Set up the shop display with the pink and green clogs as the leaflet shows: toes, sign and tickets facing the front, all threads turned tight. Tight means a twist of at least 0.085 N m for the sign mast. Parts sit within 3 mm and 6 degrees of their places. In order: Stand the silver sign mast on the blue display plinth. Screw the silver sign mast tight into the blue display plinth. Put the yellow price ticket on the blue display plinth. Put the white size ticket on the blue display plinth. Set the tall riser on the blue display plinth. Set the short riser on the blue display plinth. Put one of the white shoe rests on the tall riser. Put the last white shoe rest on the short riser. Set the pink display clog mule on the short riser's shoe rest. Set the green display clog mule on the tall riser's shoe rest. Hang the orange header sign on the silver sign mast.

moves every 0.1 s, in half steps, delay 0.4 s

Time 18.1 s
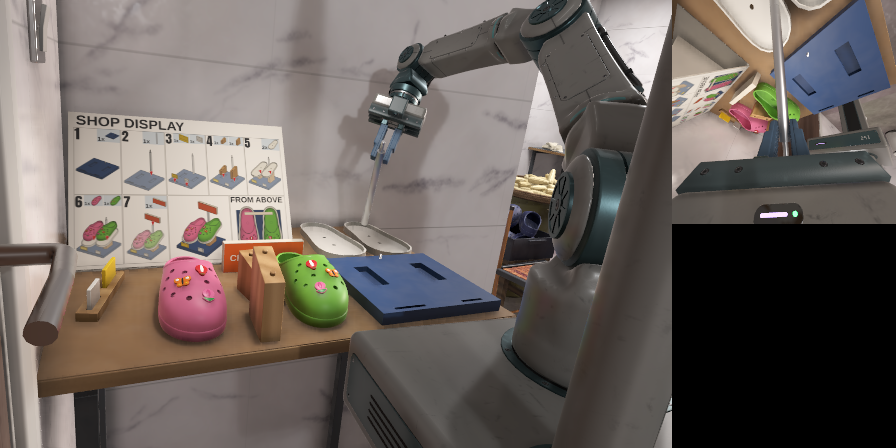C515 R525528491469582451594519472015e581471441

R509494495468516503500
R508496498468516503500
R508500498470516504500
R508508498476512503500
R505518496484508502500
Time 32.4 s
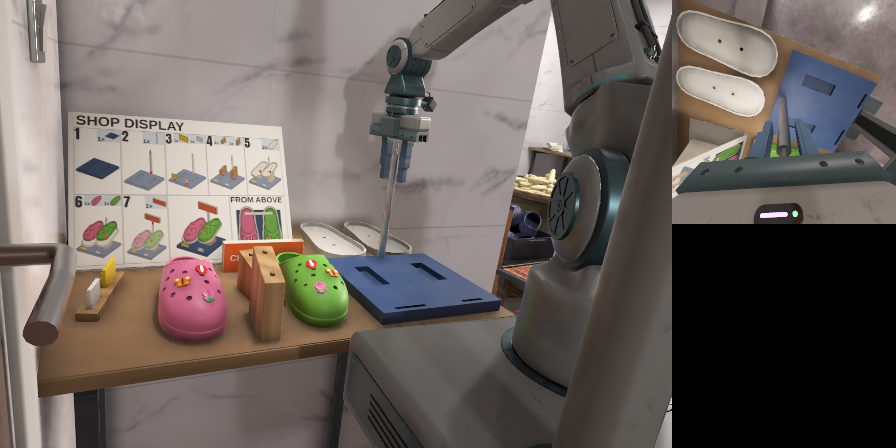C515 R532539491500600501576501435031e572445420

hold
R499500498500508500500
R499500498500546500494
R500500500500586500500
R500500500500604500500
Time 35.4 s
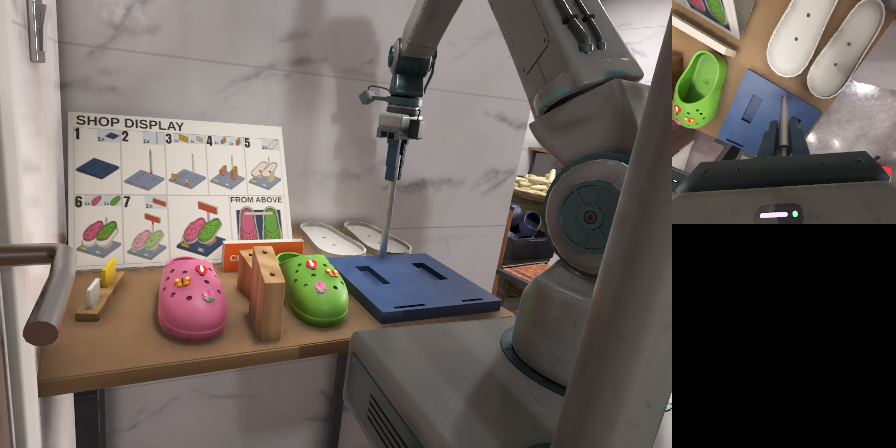C515 R532539491499600501560500580016e541444411

R501498496498504499500
hold
hold
R499498498498498499515
R499498498498490499500
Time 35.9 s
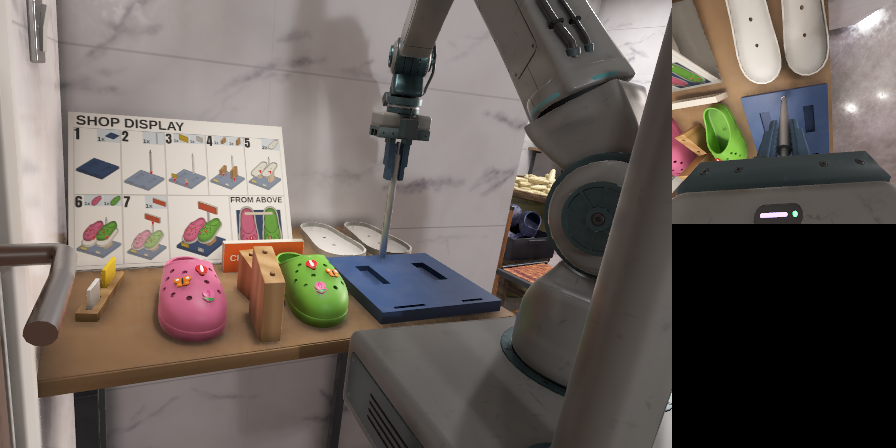C515 R532539491499600501595501533016e536445409

R499500498499454498500
R500502500500414500500
R502500499498394501500
R502500499498390501500
R500500500500392500500
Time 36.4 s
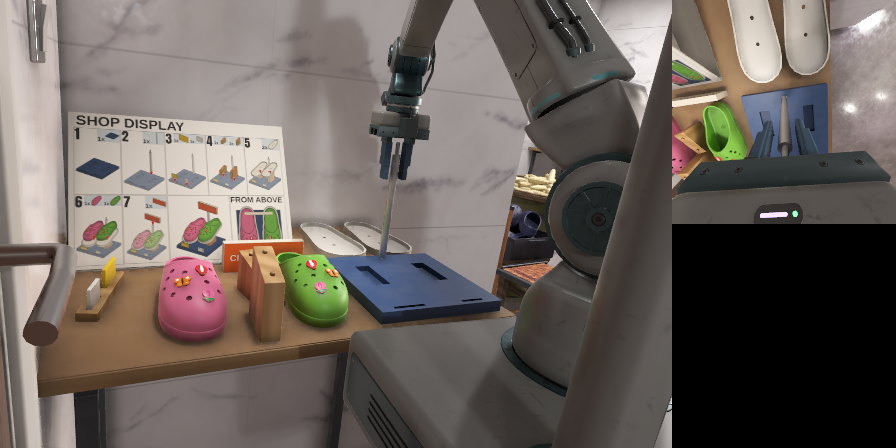C515 R531538491499600500592500538031e536446410

R500500500500392500500
R500500500500392500500
R500500500498392501500
R500500500498392501500
R500500500500392500500
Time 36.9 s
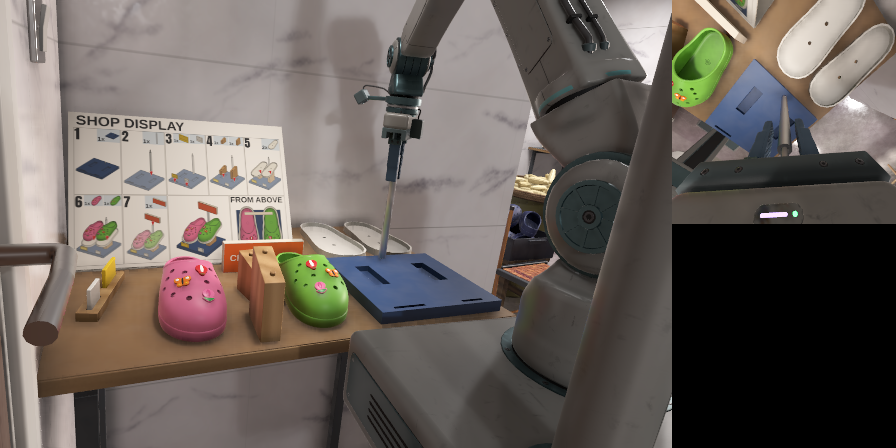C515 R532539491500600501521500598031e542444411

R500500500500392500500
R500500500498392501500
R500500500498392501500
R500500500500390500500
R500500500500390500500
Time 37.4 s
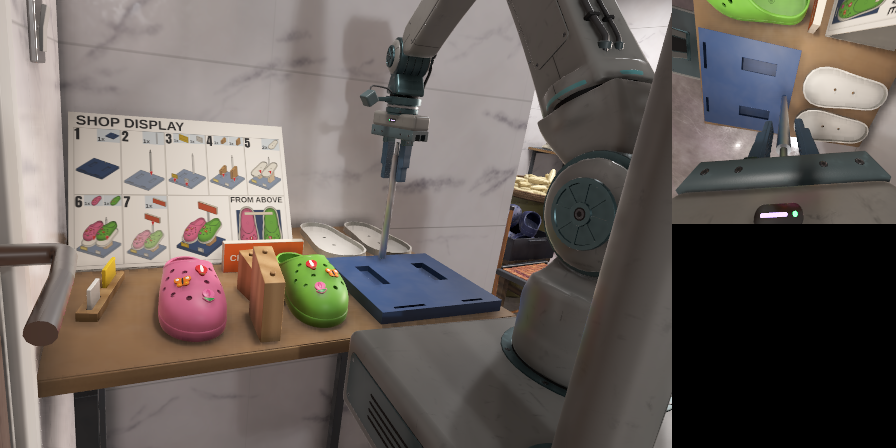C515 R532539491500600501429499570031e549443413

R500500500498392501500
R500500500498392501500
R500500500500392500500
R499500498500392500500
R500500500500392500500
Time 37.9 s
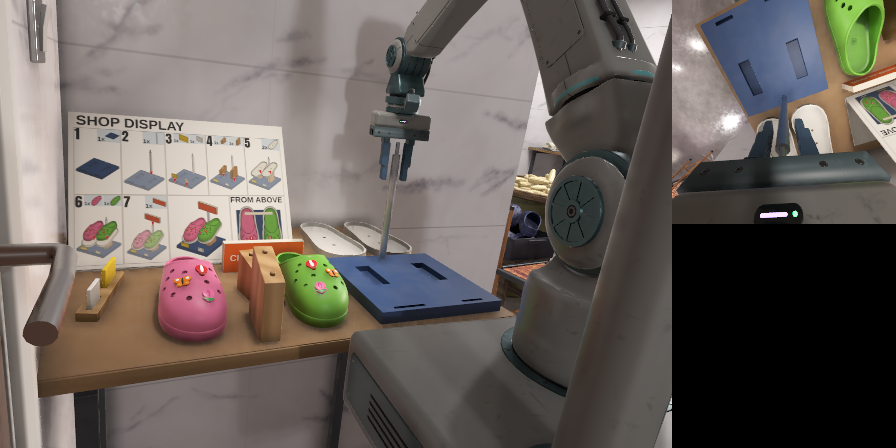C515 R532539491500600500403500476031e556443414

R500502500498392501500
R500500500498396501500
R498500501500422500500
R500500500500508500500
hold
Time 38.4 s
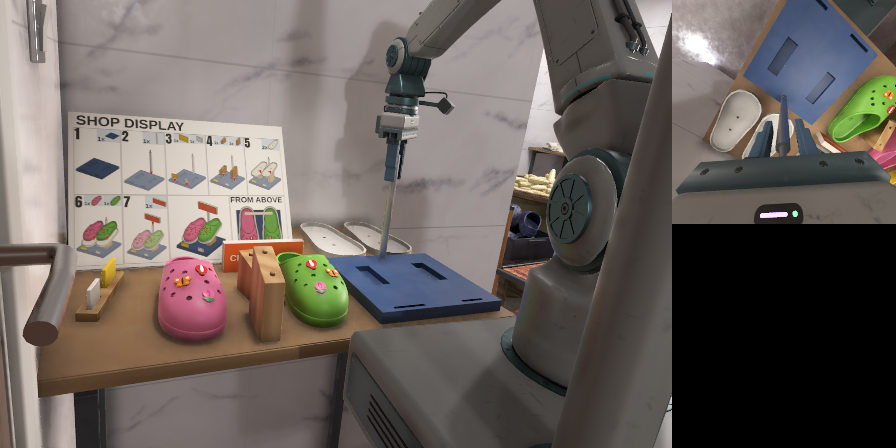C515 R532539491500600501468500405031e562443416

hold
hold
hold
R498500499500488500500
R498498499500472500500
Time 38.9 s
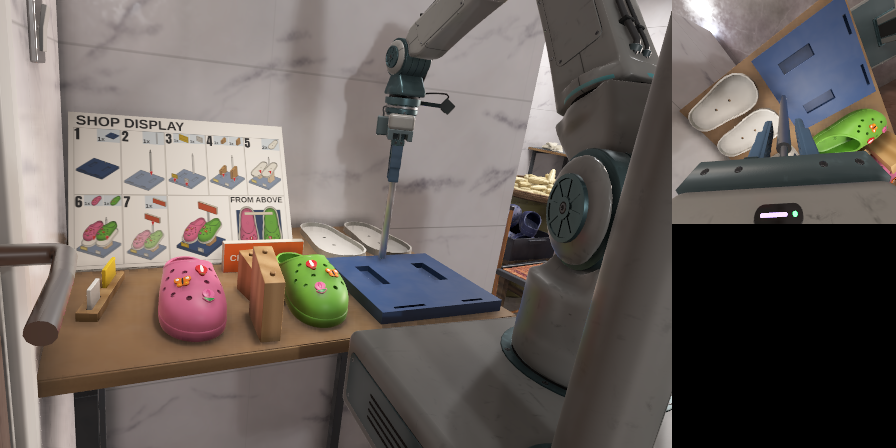C515 R532539491500600500493500400031e565444418

R499500498501446502500
R500500500501422502500
R500500500500410500500
R501500502500408500500
R500500500500408500500
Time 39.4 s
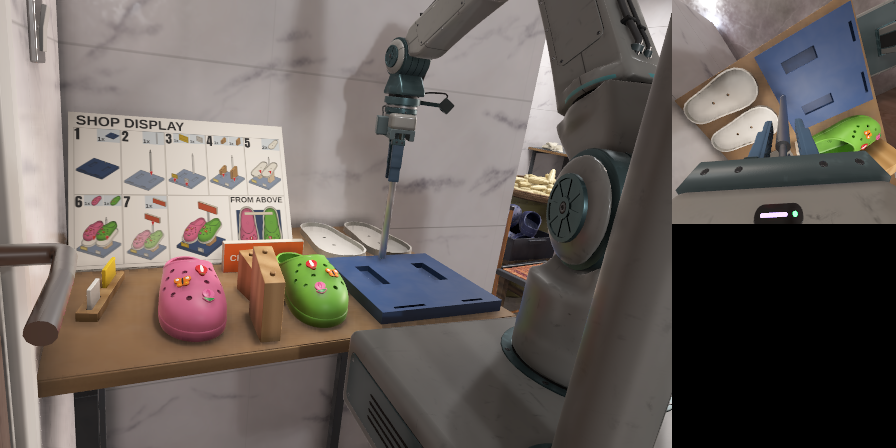C515 R531539491500600500507500400031e565444418

R500500500500408500500
R500500500500408500500
R500500500500414500500
R500500500500446500500
R500500500500480500500
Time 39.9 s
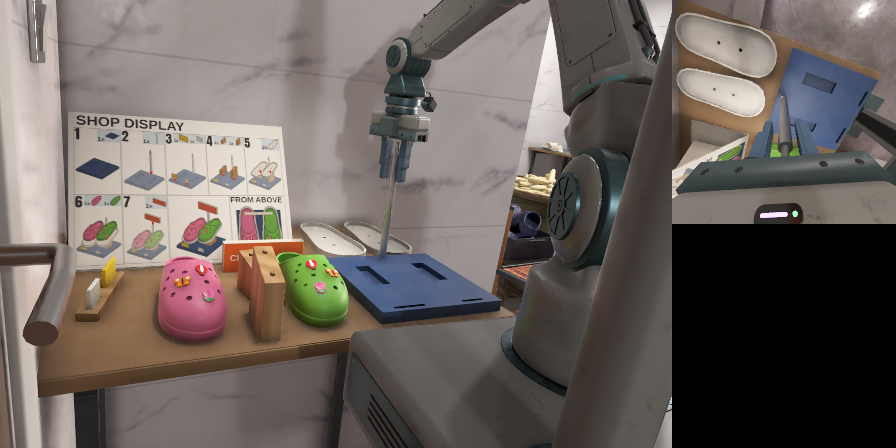C515 R531539491499600500579501438031e571445420

hold
R500500500500500500479
hold
hold
hold
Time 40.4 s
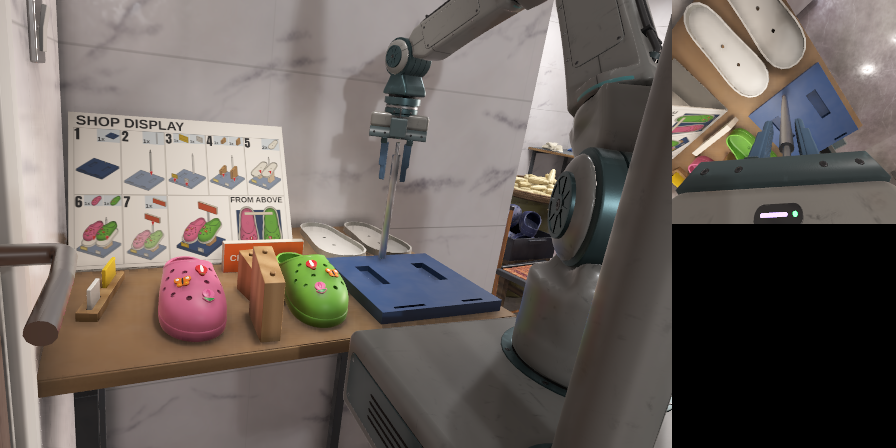C515 R531539491500600500599500484031e575447421

R499498498500508500494
R499498498500546500500
R499498498500588500500
R499498498500608500500
R499498498500612500500
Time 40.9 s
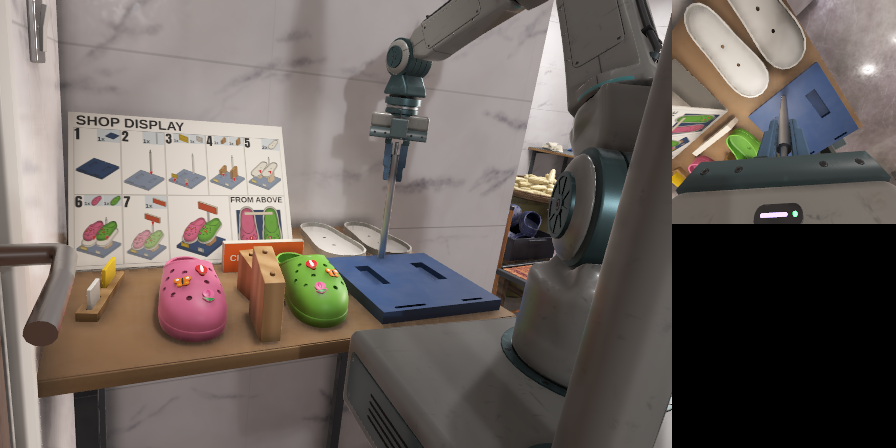C515 R532539491499600500599501483016e575447421

R499498498500612500500
R501498498500612500500
R501498498500612500500
R501498498499612498500
R501498498499612498500
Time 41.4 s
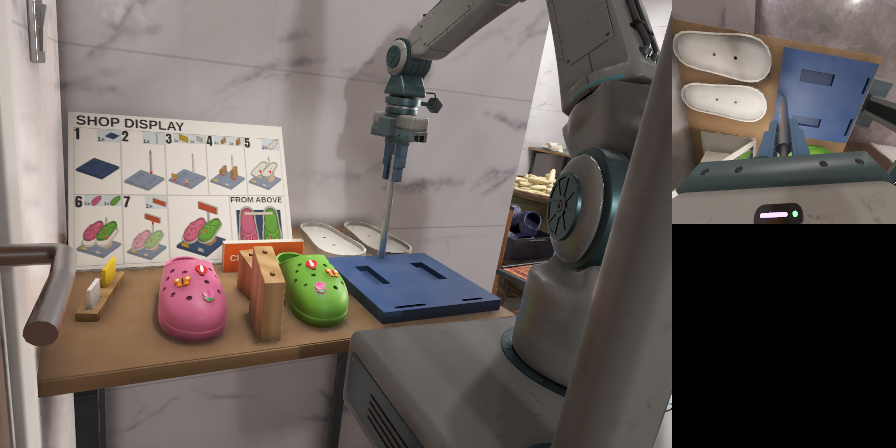C515 R531539491499600501553501415016e570445419

R501498498499612498500
R501498496499612498500
R501498496499612498500
R503498495499614498500
R503498497499614498500
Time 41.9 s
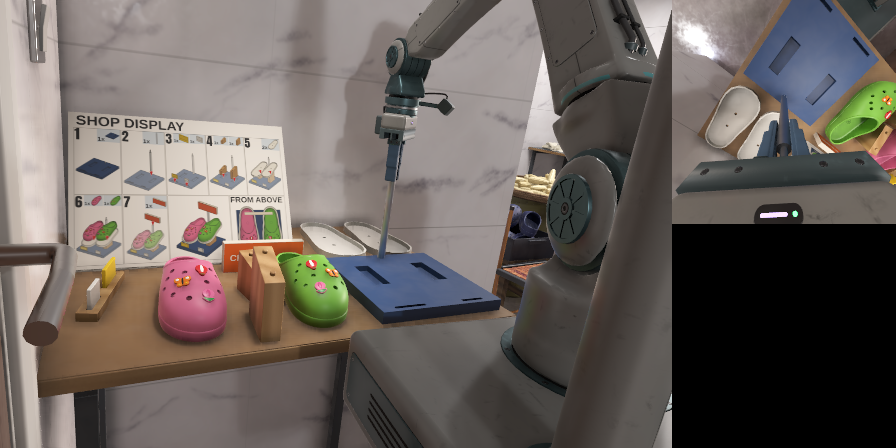C515 R531539491499600501455500411016e562443417

R503498497499612498500
R501498496499612498500
R501498496499612498500
R501498496499612498500
R501496498499612498500
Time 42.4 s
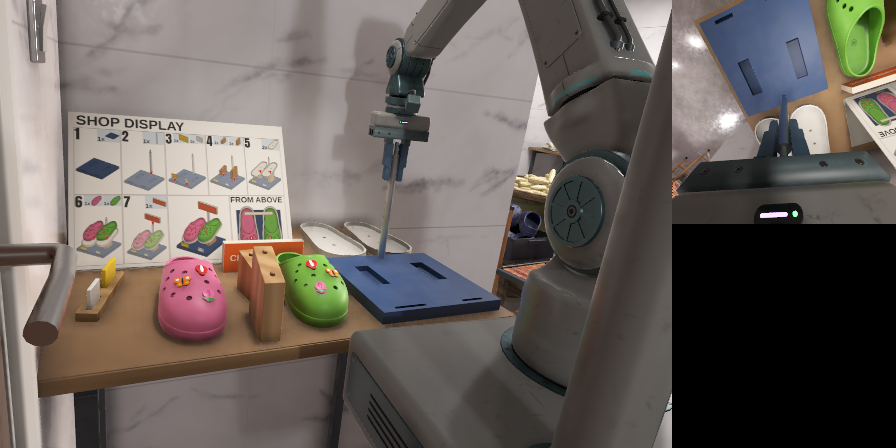C515 R531539491499600501400499494016e555443414

R501496498499612498500e480502495
R501496498499612498500
R503496497499612498500
R501496498499612498500
R502496499499604498515
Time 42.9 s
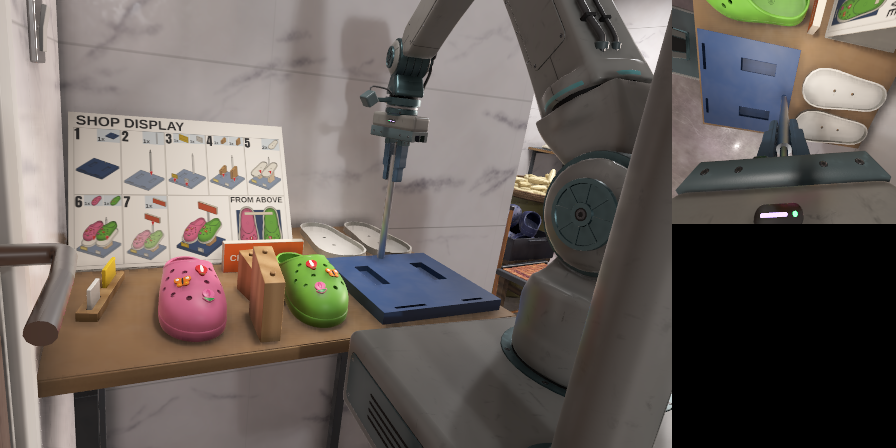C515 R531539491499600500444499583016e548443412

R502496499499566498500
hold
R502500499500504500500
R500500500500492500500
R500500500500454500500
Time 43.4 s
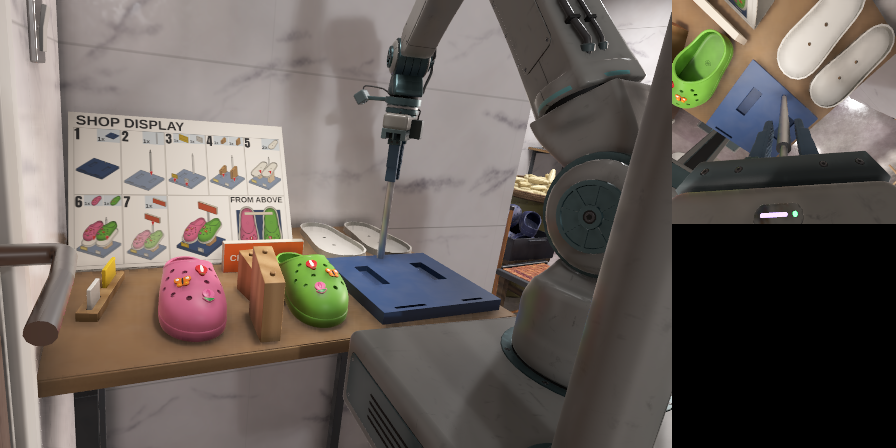C515 R531539491499600500537500593031e542444411

R500500500500412500500
R502500499498392501500
R500500500498388501500
R498500501500388500500
R500500500500388500500
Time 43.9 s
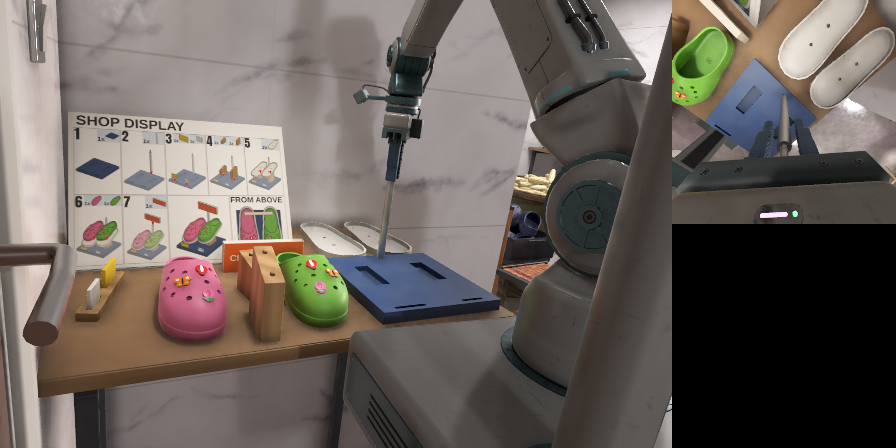C515 R531539491499600500520500598031e542444411

R501500498500388500500
R500500500500388500500
R500500500500390500500
R500500500498390501500
R500500500498388501500
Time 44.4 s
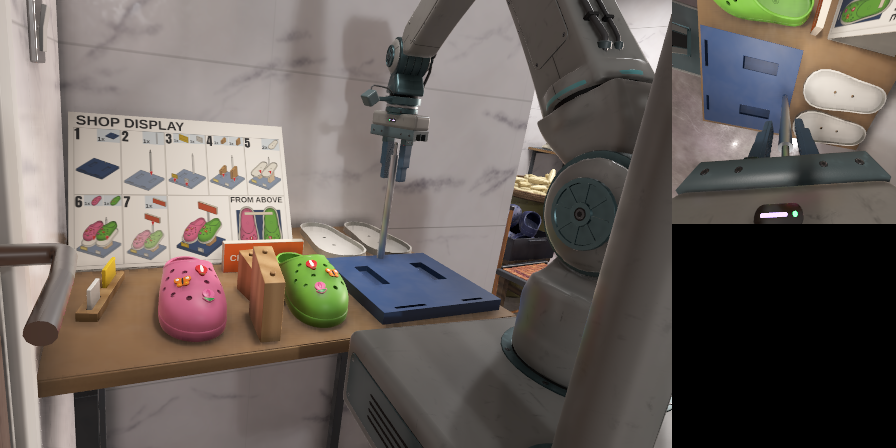C515 R532539491500600500426499567031e549443413

R498500501500388500500
R498500501500388500500
R500500500500388500500
R500500500500388500500
R500500500500390500500
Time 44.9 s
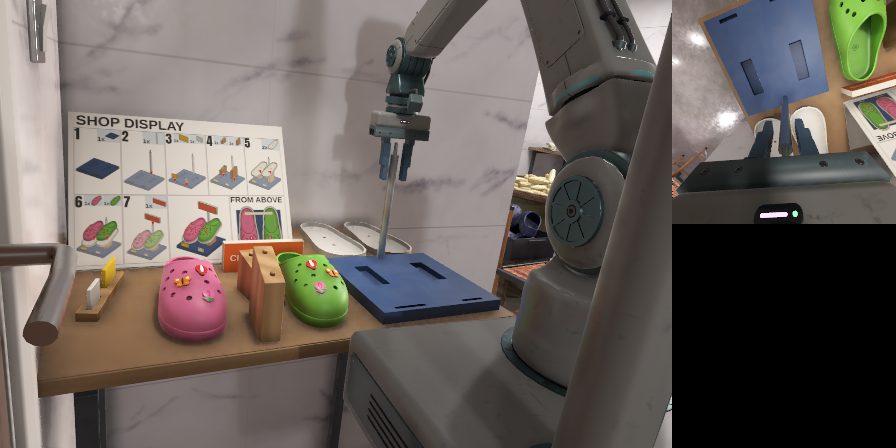C515 R532539491499600500405500470031e556443414

R500500500498390501500
R500502500498388501500
R500502500500388500500
R500500500500388500500
R500498500500388500500
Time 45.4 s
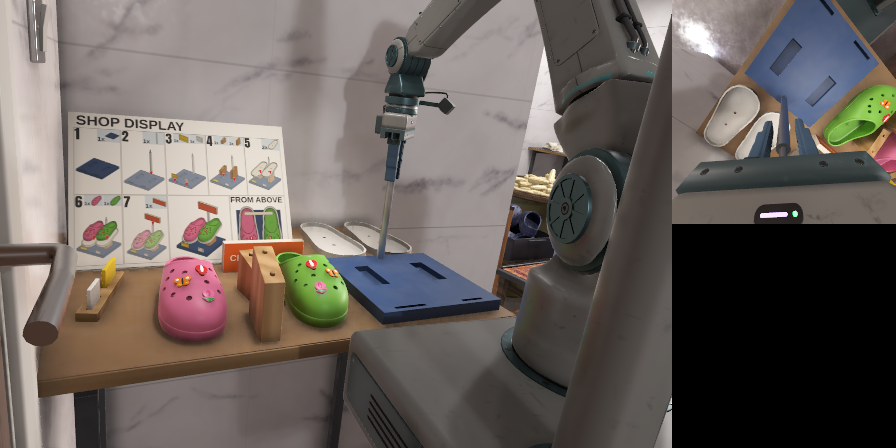C515 R531539491499600501477501403031e563443416

R500500500500390500500
R500500500500390500500
R500500500500396500500
R500500500500434500500
R499500498498476501500
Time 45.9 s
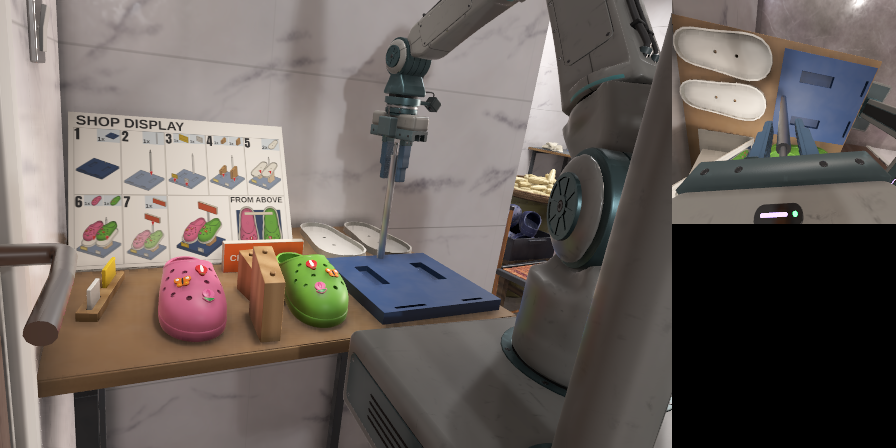C515 R531539491499600500572501431031e570445419

hold
R498500501500500500479
hold
R500500500
hold
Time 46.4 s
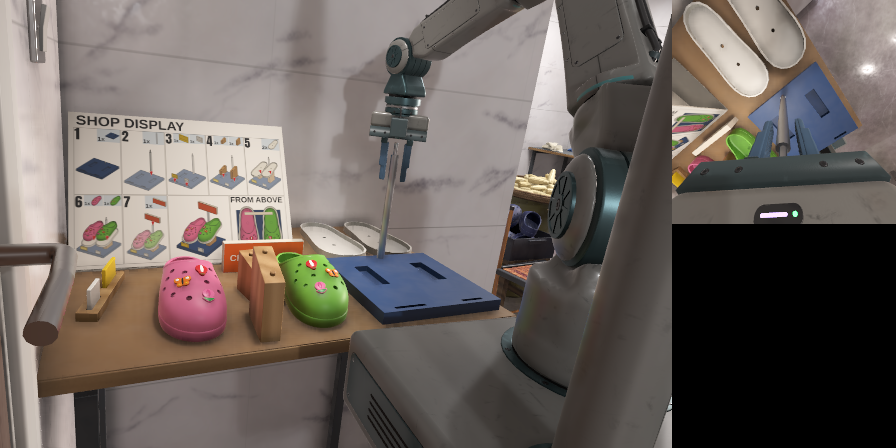C515 R532539490500600500599500484031e575447421

hold
R500500500500500500494
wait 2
R502500499500546500500
R502500499500594500500
R502500499500612500500
R502500499500612500500
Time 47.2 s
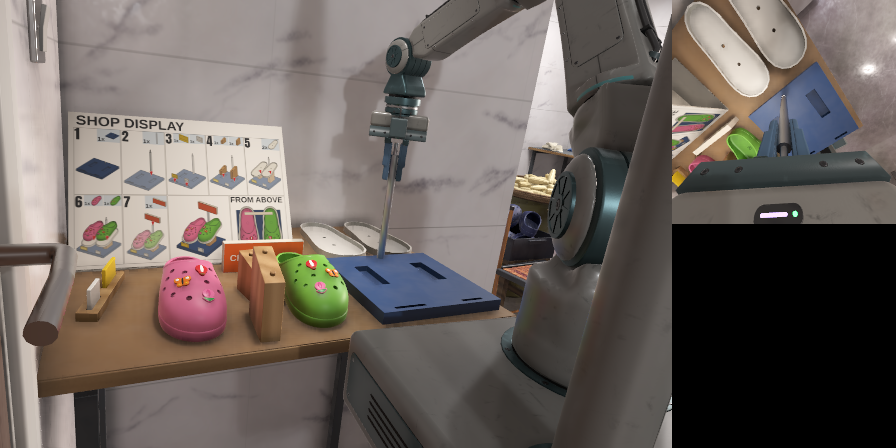C515 R531539491499600500599501484016e575447421

R502500499499612498500
R502500499499612498500
R502500499499612498500
R504500499499612498500
R504498499499610498500
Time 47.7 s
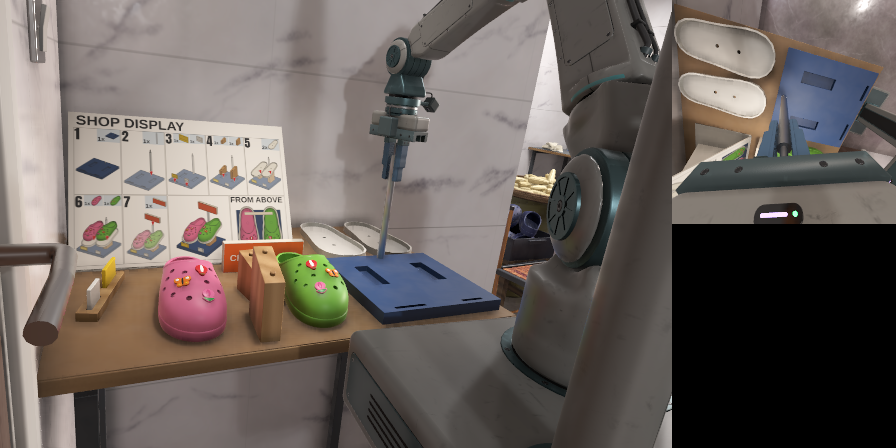C515 R531539491499600500562501421016e569445419

R504498499499610498500e479496493
R503498497499612498500
R503498497499612498500
R501498498499612498500
R501498498499612498500
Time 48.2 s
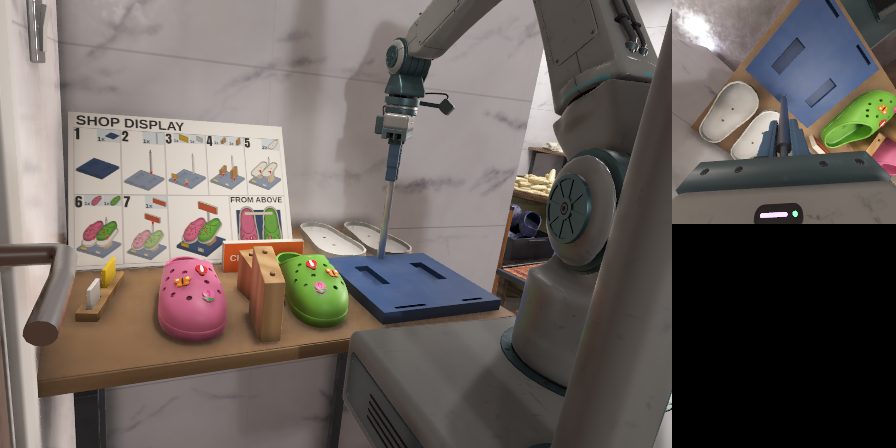C515 R531539491499600501464500407016e562443416

R501498498499612498500
R501498498499612498500
R501498498499610498500
R501498498499610498500
R501498498499612498500
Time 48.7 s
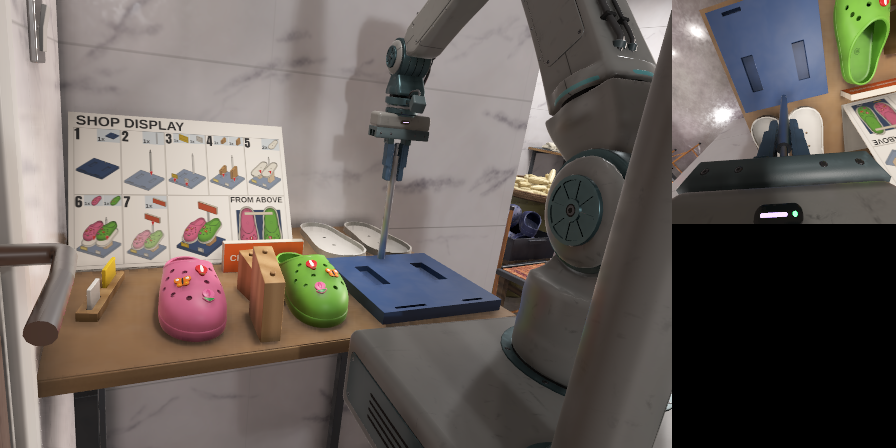C515 R531539491499600501401499484016e556443414

R501498498499612498500
R501498498499612498500
R501496498499612498500
R501496498499610498500
R501496498499604498515
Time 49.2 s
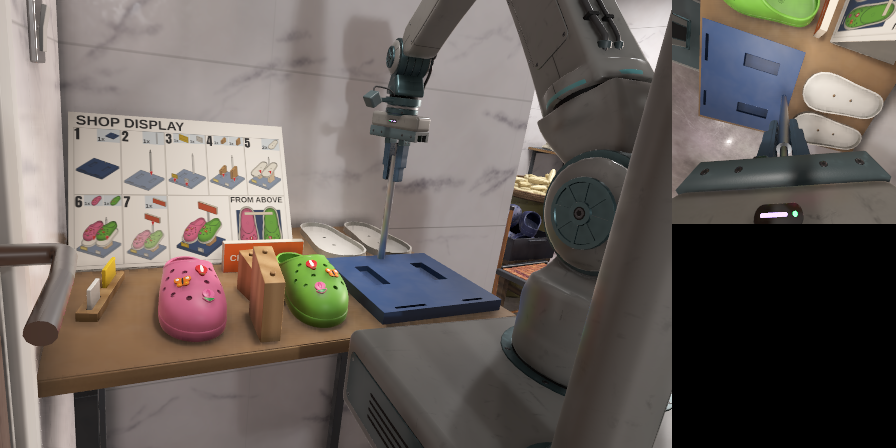C515 R531539491499600501436499577016e549443413

R501496498499566498500
hold
hold
R502496499500500500500
hold
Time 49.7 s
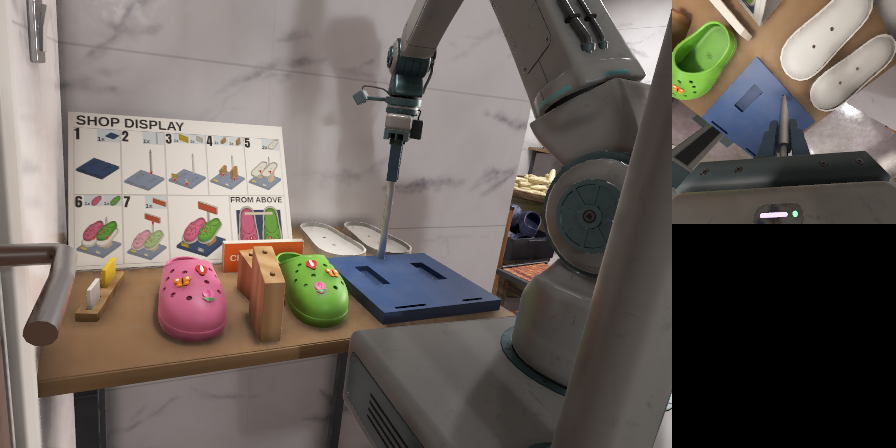C515 R531539491499600500531500595016e541444411

R500502500499492498500
R498502501498454499500
R500500500498412501500
R502500499500392500500
R500500500500388500500
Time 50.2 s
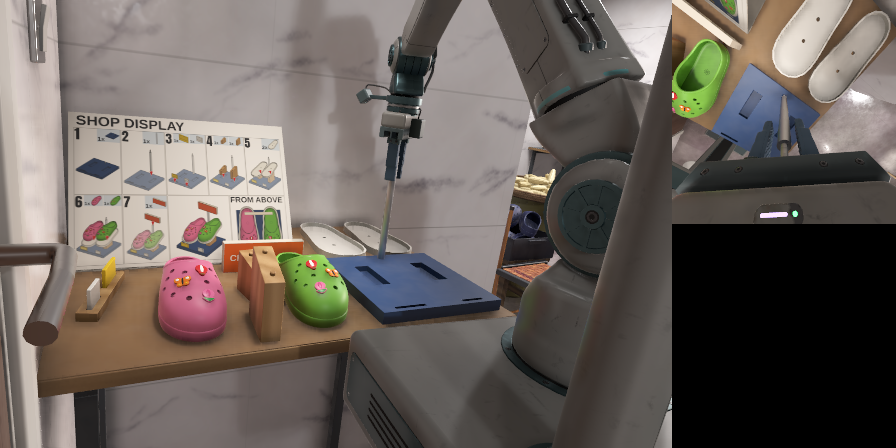C515 R532538491499600501541500591031e541444410

R498500499500388500500
R500500500498388501500
R502500499498388501500
R501500502500390500500
R500500500500390500500
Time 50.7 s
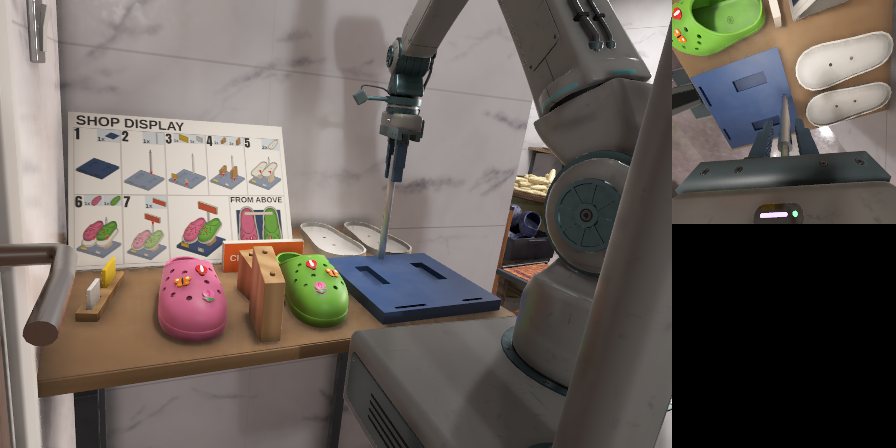C515 R531539491500600500468500595031e546443412

R500500500500388500500
R500500500498388501500
R500500500498388501500
R500500500500388500500
R500500500500390500500
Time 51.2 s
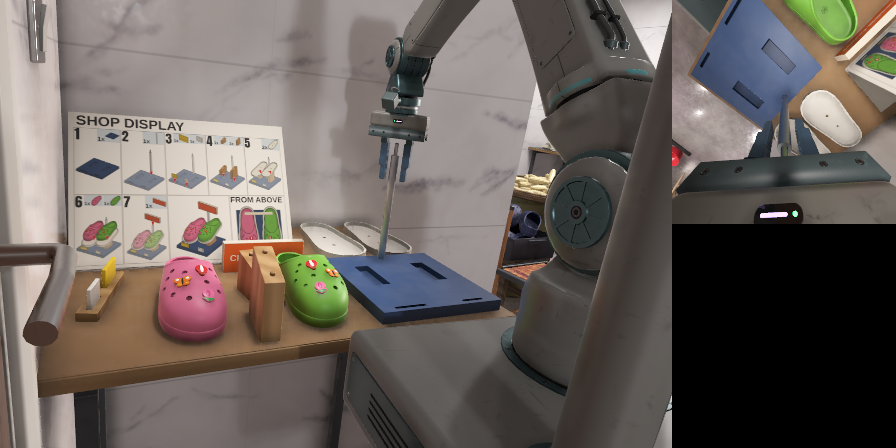C515 R531539491500600500402500521031e553443414

R500500500500390500500
R500500500498388501500
R500500500498388501500
R498500501500388500500e534508511
R500500500500388500500
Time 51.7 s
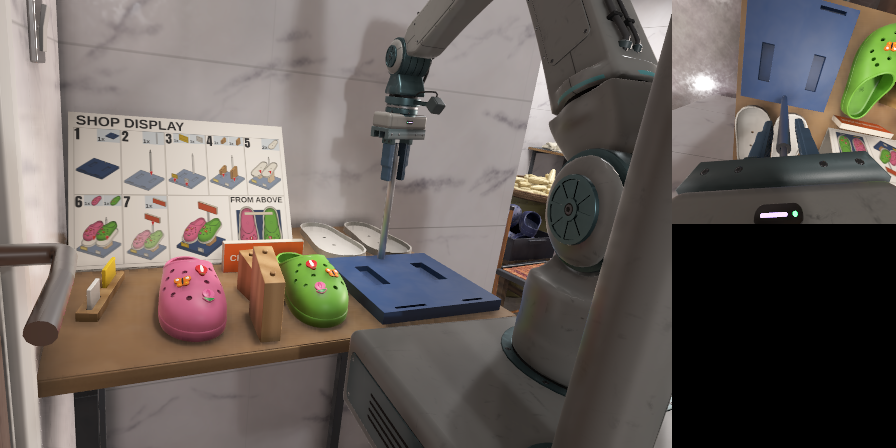C515 R532539491500600501432500427031e559443416

R502500499500390500500
R500500500500390500500
R498500499500388500500
R500500500498388501500
R500500500498396501500
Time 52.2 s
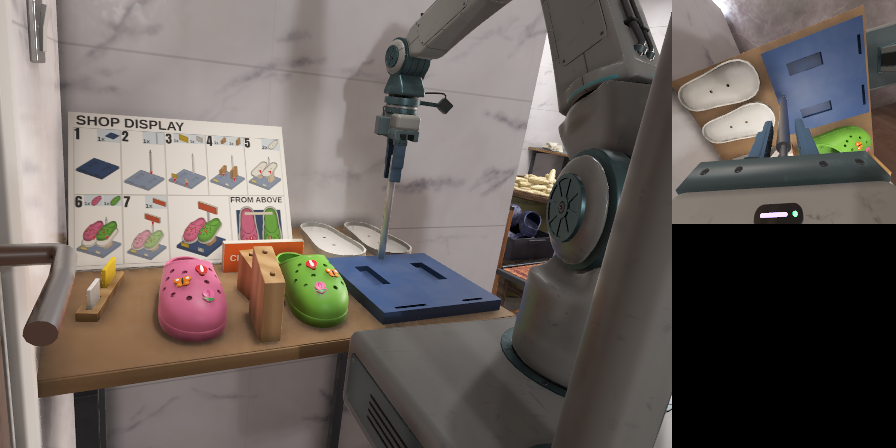C515 R532539491500600500529501404031e568444418

R500500500500434500500
R500500500
hold
R500500500500500500479
hold
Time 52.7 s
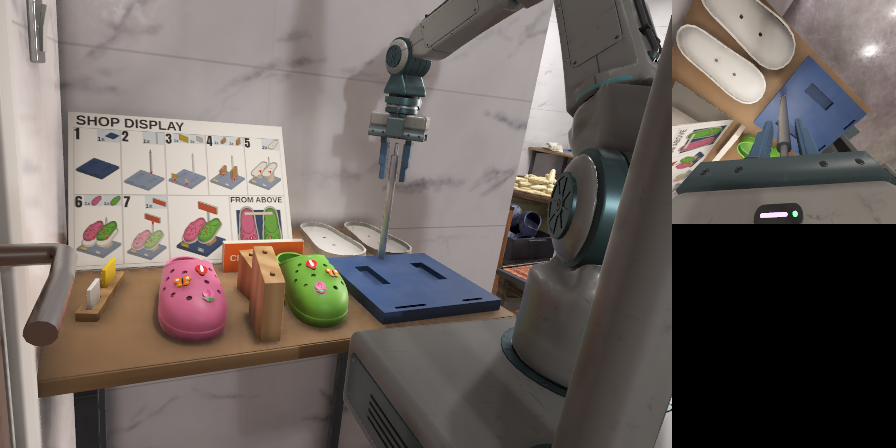C515 R531539491499600500596500474031e575447421

R500500500
hold
hold
R500500500500502500494
hold
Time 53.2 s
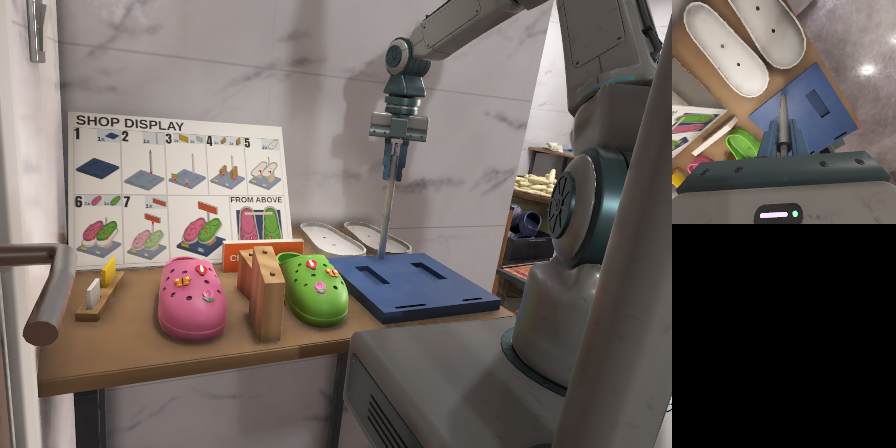C515 R532539491500600500599501484016e576447421

R500500500500500500500
hold
R500500500500508500500
R500500500500546500500
R500500500500586500500
R500500500500606500500
R500500500500612500500
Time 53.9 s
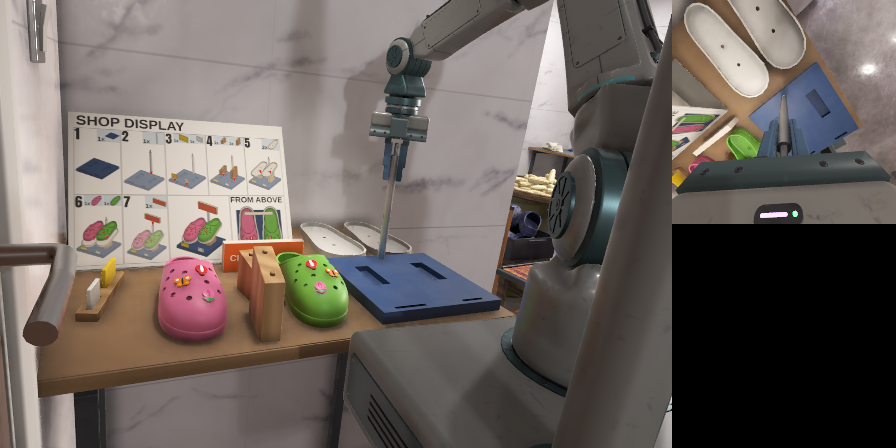C515 R532539491499600501599501484016e576447421

R500500500500612500500
R500500500500606500500
R502500499500580500500
R502500499500554500500
R502498499500540500500
